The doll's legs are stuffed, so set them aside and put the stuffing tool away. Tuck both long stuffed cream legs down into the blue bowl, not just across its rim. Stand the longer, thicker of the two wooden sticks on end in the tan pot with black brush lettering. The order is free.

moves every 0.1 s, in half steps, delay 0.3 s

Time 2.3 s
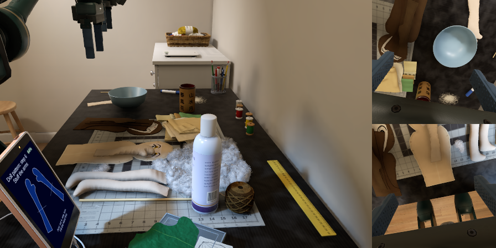C523 R438532449499600501508501400110e418489377 L423525538500600499491501600110e354480565

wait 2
L498500507500502500500
L495502515500504497500
L491504525499508496500e480510511
L488504534499512496500e473512512
L485508542499516496500e470520518
L482512548499520496500e466528522
L481518552499524493500e463536525
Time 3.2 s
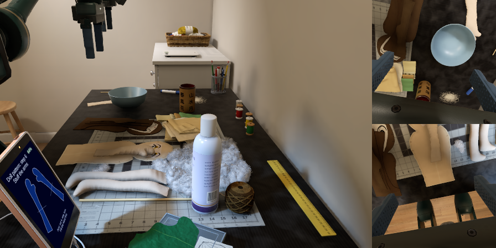C523 R438532449499600501508501400110e418489377 L422526542502600499496501600110e351481567

L479524551499528493500e461544526
L478532549497534491500e464550526
L481540543497540491500e467558526
L485548537497544491500e474566525
L491554525497550491500e481572524
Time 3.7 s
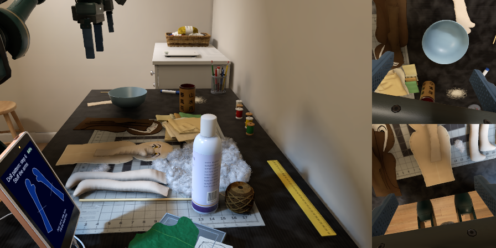C523 R438532448499600501508501400110e418489377 L417530555508600496519503598110e342490573

L500558511497556489500e490576521
L509560497499564487500
L516560482500570486500e518576513
L526558467502574484500e531576509
L535550453505578482500e542576506
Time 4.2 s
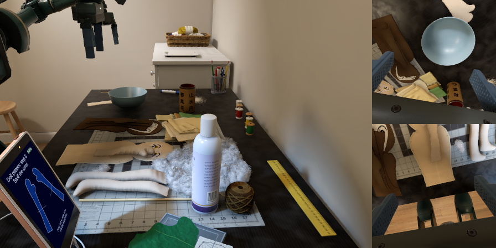C523 R438532449499600501508501400110e418489377 L415545562515598487562501578110e335509580

L542544440509582480500e555568500
L548532432512584478500e564552494
L551522420515588478500e571540490
L548512417517586478500e577534484
L547504413520584475500e580520479
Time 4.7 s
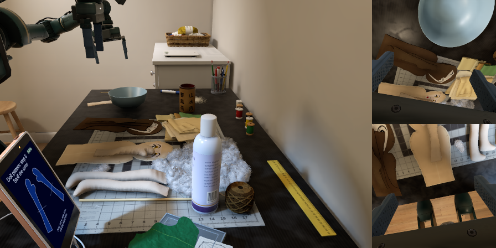C523 R438532449499600501508501400110e418489377 L424558550518596479598485515110e344530582

L543496415523582475500e577510476
L540490417526580475500e571500476
L534486423527574476500e567490474
L528484428526566478500e560484476
L522482434526560481500e554482476
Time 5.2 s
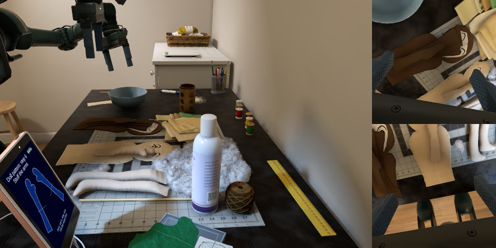C523 R438532449499600501508501400110e418489377 L437560526523596481571470437110e366538577

L518482444526554484500e549482473
L515482452523546486500e540476475
L509488461519538488500e529480484
L508492470516530490500e521486488
L506490477511522492500e516490490
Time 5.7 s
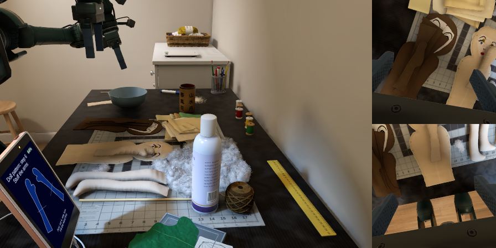C523 R438532449499600501508501400110e418489378 L443555508532594490517483403110e382534570

L503492486507512496500e510490493
L500498494504504499500
hold
hold
hold
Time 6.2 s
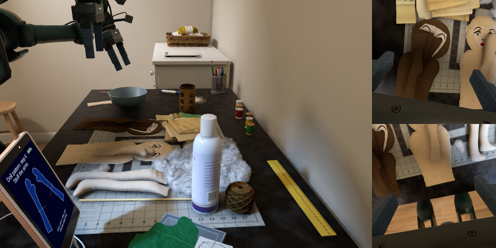C523 R438532449499600501508501400110e418489378 L445553502537593493495495400110e388530566

R502498465500500497460 L503510472499500499460
R504498429500502494460 L508520439499500499460
R506496400502502490460 L512524411500500500460
R506496388500502489460e462508400 L512528400500500500460
R506494383499502487460e452512399 L512532394500500500460
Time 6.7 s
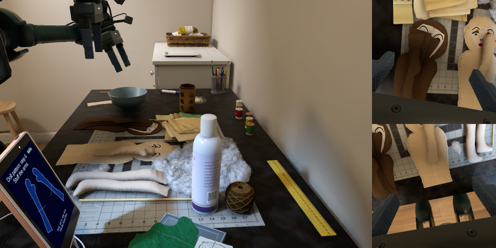C523 R438532443501600500507500400100e417489375 L445555498538592493495495400104e390530565

R506496383499504490464e449520404 L512532394500500500465
R506496383499504490500e445528408 L512532394
R506496383500502489500e439532414 L512532394
R506494383500502489500e436536422 L510532396
R506494383497504489500e435540429 L510532396
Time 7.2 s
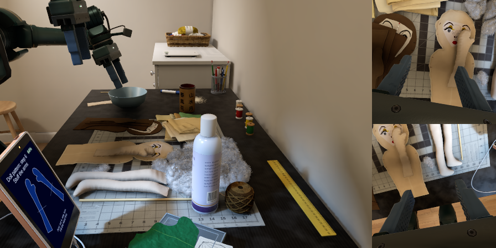C523 R440531413511599501505501400055e407493348 L449563470537593494495495400059e407533546

R505496387497504489500e436538442 L512534397
R505496395499502490500e439536451 L512536397
R504496412499502493500 L510542398
R503496436500502494500 L509548403
R502498468 L509554411
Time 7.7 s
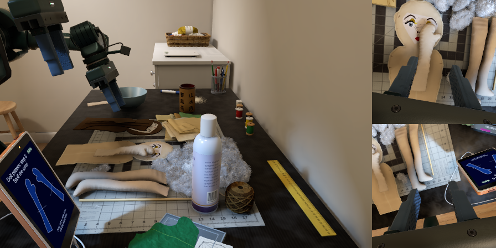C523 R442530381522597501502500400042e389503327 L452572441537593494495495400046e417535520

R502500490499500499500 L507554421
L505548439
L504536458
L502520476
hold
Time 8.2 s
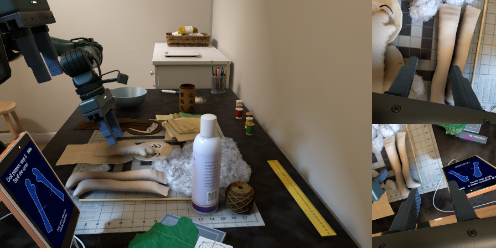C523 R442530369526597501502500400042e381509321 L454586417537593494495495400046e417540495

hold
hold
hold
L501526499
L500552497
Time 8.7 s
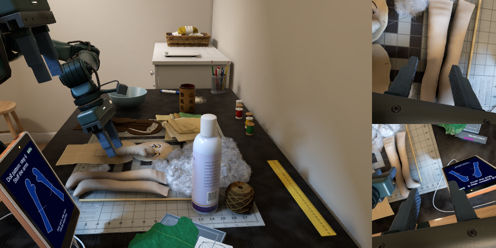C523 R442530370526597500502500400042e381509321 L455590412538592493495495400046e416542489

L499558499
L499552499
L499546499
L500542500
L500532500
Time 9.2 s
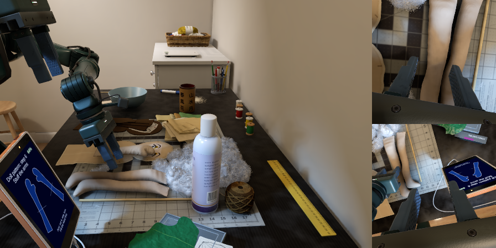C523 R442530370526597500502500400042e381509321 L455600412537592493495495400046e415546488

L500522500
hold
hold
hold
L501500501500500500463
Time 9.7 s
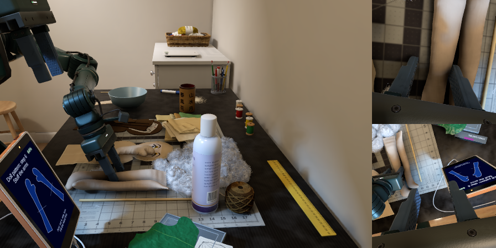C523 R442530370526597500502500400042e381509321 L455609412537592493495495400046e413551488

hold
L500500500
hold
hold
hold
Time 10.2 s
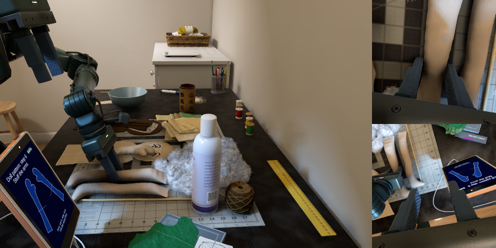C523 R442530370526597500502500400042e381509321 L455609412537592493495495400028e413551488

hold
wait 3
L501472501
L501442504
L498426510
L495420515
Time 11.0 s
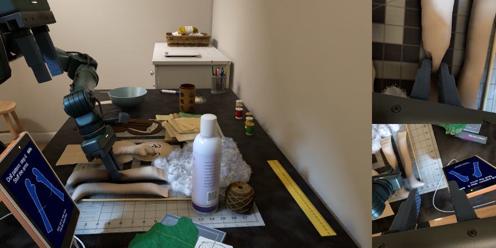C523 R442530370526597500502500400042e381509321 L455609412537592493495495400011e413551488

L497408528
L494402545
L490416571499498501500e514462570
L488438592500496503500e508472589
R500500500 L485464609500496503500e500488600
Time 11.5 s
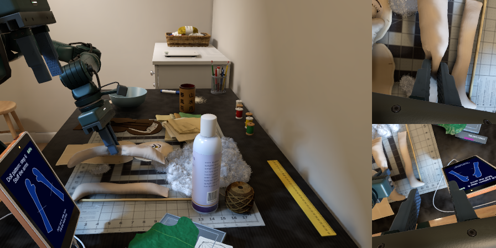C523 R442530370526597500502500400042e381509321 L454588416538592493495494400011e417542493

L485482617501496501500
L485496620501494501500
L484502619500494503500
L482504620501494504500
L482504620501494504500
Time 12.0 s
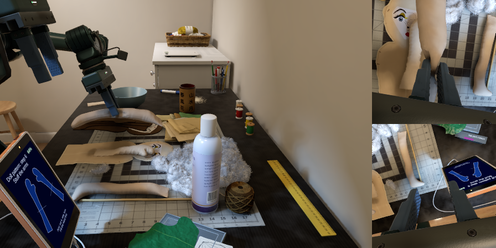C523 R442530370526597501502500400042e381509321 L450573441537593494498494400011e417536518

L482504620501494504500
L484504621500494503500
L482504620501494501500
L484502619501494501500
L484502619501494504500
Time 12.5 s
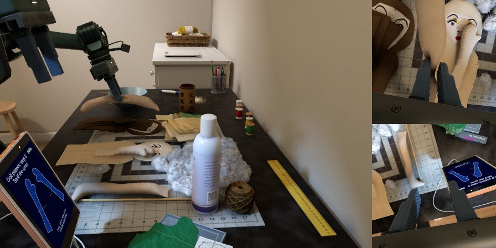C523 R442530370526597501502500400042e381509321 L446573474535594495503494400011e405538547

L484502619501494504500
L482502617500494503500
L482502617501494501500
L481506618501494501500
L482508617500496503500
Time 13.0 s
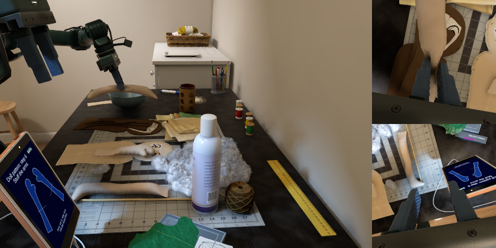C523 R442530370526597501502500400042e381509321 L441574507533594498509494401011e382536570

L482510617500496503500
L484510616501494501500
L484512613501494501500
L484512604500496503500
L487510587500496503500
